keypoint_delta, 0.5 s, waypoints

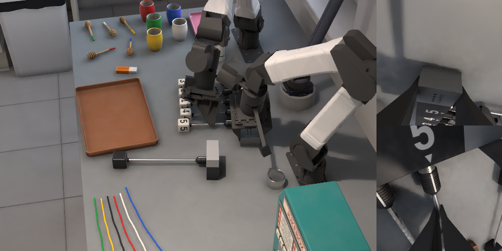R 44 1096 1271, -19 89 -42, 6 -42 -91, 5. L 138 1092 1208, -2 91 42, -100 0 -5, 50. Camera 1115, -1 66 75, 100 2 0

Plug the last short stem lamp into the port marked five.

R501500501505500496504504504 L500500500510500501490500500
